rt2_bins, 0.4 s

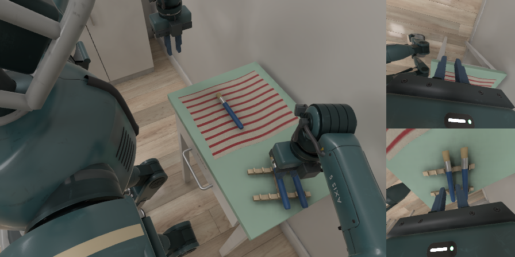R 438 -191 188, 1 0 -100, 95 -33 1, 24. L 378 298 223, 1 0 -100, 100 -4 1, 21. Base. Camera 148 -279 705, 25 49 -84, 88 -47 -1

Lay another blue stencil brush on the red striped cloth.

0 127 126 114 128 130 114 172 128 128 128 128 128 128 207 128 128 128
